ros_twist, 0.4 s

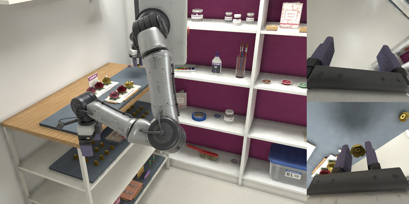R 219 -552 113, 0 -1 -100, -83 -56 0, 31. L 266 363 112, 0 0 -100, 0 -100 0, 94. Base. Camera -79 1251 742, 10 -89 -45, -99 -10 -4

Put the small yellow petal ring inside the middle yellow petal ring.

right_twist: {linear: {x: 0.046, y: 0.219, z: 0.001}, angular: {x: -0.01, y: 0.00, z: 0.11}}
right_gripper: {position: 0.031}
left_twist: {linear: {x: 0.000, y: 0.000, z: 0.000}, angular: {x: 0.00, y: 0.00, z: 0.00}}
left_gripper: {position: 0.094}
cmd_vel: {linear: {x: 0.000, y: 0.000}, angular: {z: 0.000}}
